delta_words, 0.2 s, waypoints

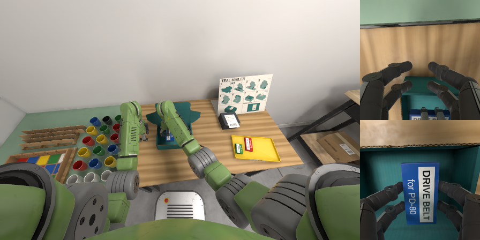R -66 717 400, 2 100 -1, -100 2 -6, 49, tips 19 -31 146, 18 34 146, -18 34 146, -18 -31 146. L -227 678 359, 0 100 0, -5 0 100, 24, tips 19 20 147, 18 -20 146, -18 -20 147, -18 21 147. Base. Head 0 54. Camera 803, 0 81 58, 100 0 0

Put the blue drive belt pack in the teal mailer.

R left 5 down 40 near 1 cw 4 tipleft 1 close 15t500512497i500482497m500483497r500516497 L right 1 tipaway 0 open 1t500500500i500499500m500500501r500500500 B500500501 E504499
